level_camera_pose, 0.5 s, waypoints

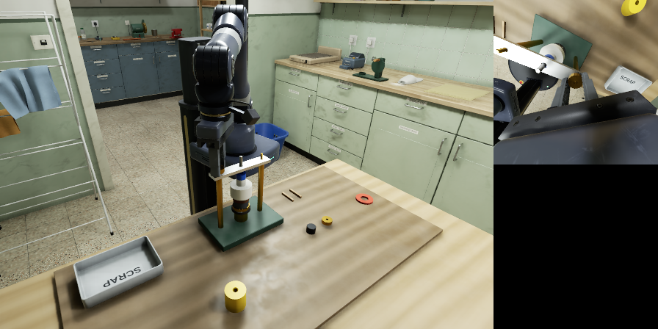R -62 335 594, 0 100 0, -23 0 -97, 26. Base. Camera 1360, 0 48 88, 100 -1 0
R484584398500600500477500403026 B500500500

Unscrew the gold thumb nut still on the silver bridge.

R484584399500600500576500435017
